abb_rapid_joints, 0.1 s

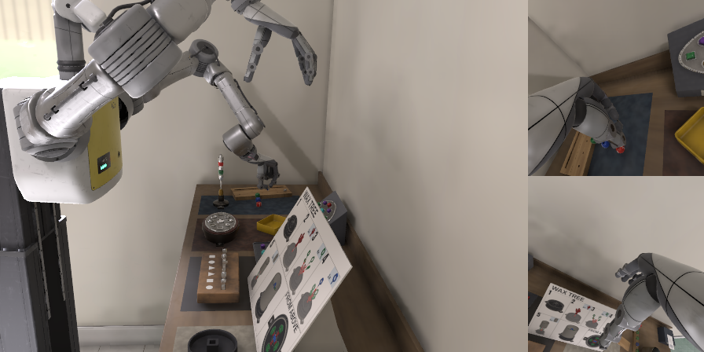R joints 105 64 -53 97 -94 101 -125, 557 -153 1358, 0 0 -100, 100 0 0, 104, tips 9 -10 133, 25 112 135, 7 113 135, -11 113 131. L joints 89 85 -118 119 -143 64 -60, 517 471 899, 9 7 -99, -72 -69 -11, 0, tips 18 -40 122, 19 -62 124, 7 -47 77, -11 -43 68. Torso joints 741. Base. Camera 585 -1156 1468, -5 95 -31, 100 6 2
T_ROB_R: MoveAbsJ [105.2,64.3,-53.2,96.7,-93.9,101.1,-124.7], vmax, fine, tool0;
T_ROB_R: g_MoveTo 103.7;
T_ROB_R: Set_thumb [8.8,-10.0,133.1];
T_ROB_R: Set_index [24.9,112.3,134.9];
T_ROB_R: Set_middle [6.5,112.7,135.3];
T_ROB_R: Set_ring [-11.4,113.1,131.3];
T_ROB_L: MoveAbsJ [89.5,85.4,-118.4,119.0,-142.7,63.6,-60.1], vmax, fine, tool0;
T_ROB_L: g_MoveTo 0.0;
T_ROB_L: Set_thumb [17.8,-39.5,122.4];
T_ROB_L: Set_index [18.8,-62.0,123.6];
T_ROB_L: Set_middle [7.3,-46.6,76.8];
T_ROB_L: Set_ring [-11.1,-43.4,68.2];
Set_torso [741.0];
Set_base [0.0,0.0,0.0];

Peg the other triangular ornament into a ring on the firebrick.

T_ROB_R: Set_thumb [8.8,-9.9,133.1];
T_ROB_L: MoveAbsJ [88.9,80.6,-116.0,124.8,-143.8,69.9,-55.1], vmax, fine, tool0;
T_ROB_L: g_MoveTo 0.2;
T_ROB_L: Set_thumb [17.8,-40.9,122.0];
T_ROB_L: Set_index [18.9,-60.6,122.9];
T_ROB_L: Set_middle [7.2,-46.6,76.6];
T_ROB_L: Set_ring [-11.1,-43.4,68.1];
Set_base [0.2,0.0,0.0];
